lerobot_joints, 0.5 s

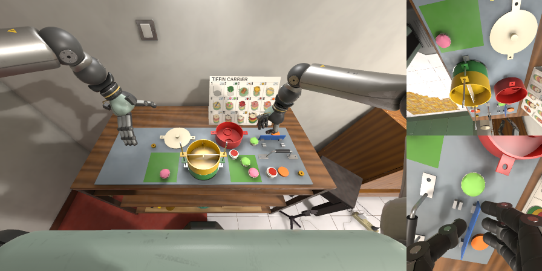R joints 101 45 -115 83 -69 8 107, 605 -331 141, 7 2 -100, 92 38 7, 18, tips 0 -19 145, 23 17 146, 0 17 146, -23 18 146. L joints 126 54 -125 107 -62 33 -49, 510 236 281, -4 -37 -93, 97 -25 6, 126, tips 0 98 129, 23 -97 132, 0 -97 132, -23 -97 132. Torso joints 795. Base. Head 0 52. Camera 131 0 695, 61 0 -79, 0 -100 0
{"right_j1.pos": 100.7, "right_j2.pos": 44.8, "right_j3.pos": -115.3, "right_j4.pos": 83.4, "right_j5.pos": -69.4, "right_j6.pos": 7.6, "right_j7.pos": 106.7, "right_grip.pos": 15, "right_thumb_x.pos": 0.0, "right_thumb_y.pos": -18.9, "right_thumb_z.pos": 144.9, "right_index_x.pos": 23.0, "right_index_y.pos": 17.2, "right_index_z.pos": 146.3, "right_middle_x.pos": 0.0, "right_middle_y.pos": 17.3, "right_middle_z.pos": 146.5, "right_ring_x.pos": -23.0, "right_ring_y.pos": 17.6, "right_ring_z.pos": 146.3, "left_j1.pos": 125.7, "left_j2.pos": 53.7, "left_j3.pos": -124.7, "left_j4.pos": 106.6, "left_j5.pos": -62.1, "left_j6.pos": 33.3, "left_j7.pos": -49.2, "left_grip.pos": 100, "left_thumb_x.pos": 0.0, "left_thumb_y.pos": 98.1, "left_thumb_z.pos": 129.0, "left_index_x.pos": 23.0, "left_index_y.pos": -96.6, "left_index_z.pos": 132.2, "left_middle_x.pos": 0.0, "left_middle_y.pos": -96.8, "left_middle_z.pos": 132.2, "left_ring_x.pos": -23.0, "left_ring_y.pos": -96.8, "left_ring_z.pos": 132.1, "t1.pos": 795.2, "forward.pos": 0.0, "left.pos": 0.0, "turn_left.pos": 0.0, "pan.pos": -0.1, "tilt.pos": 52.0}

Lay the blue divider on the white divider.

{"right_j1.pos": 94.4, "right_j2.pos": 46.0, "right_j3.pos": -113.1, "right_j4.pos": 74.3, "right_j5.pos": -66.2, "right_j6.pos": 5.4, "right_j7.pos": 119.6, "right_grip.pos": 15, "right_thumb_x.pos": 0.0, "right_thumb_y.pos": -19.0, "right_thumb_z.pos": 144.9, "right_index_x.pos": 23.0, "right_index_y.pos": 17.0, "right_index_z.pos": 146.3, "right_middle_x.pos": 0.0, "right_middle_y.pos": 17.4, "right_middle_z.pos": 146.4, "right_ring_x.pos": -23.0, "right_ring_y.pos": 17.7, "right_ring_z.pos": 146.2, "left_j1.pos": 125.7, "left_j2.pos": 53.8, "left_j3.pos": -124.7, "left_j4.pos": 106.7, "left_j5.pos": -62.1, "left_j6.pos": 33.2, "left_j7.pos": -49.1, "left_grip.pos": 100, "left_thumb_x.pos": 0.0, "left_thumb_y.pos": 98.0, "left_thumb_z.pos": 129.1, "left_index_x.pos": 23.0, "left_index_y.pos": -96.2, "left_index_z.pos": 131.6, "left_middle_x.pos": 0.0, "left_middle_y.pos": -96.9, "left_middle_z.pos": 131.7, "left_ring_x.pos": -23.0, "left_ring_y.pos": -97.5, "left_ring_z.pos": 131.5, "t1.pos": 795.2, "forward.pos": 0.0, "left.pos": 0.0, "turn_left.pos": 0.0, "pan.pos": 0.0, "tilt.pos": 52.0}
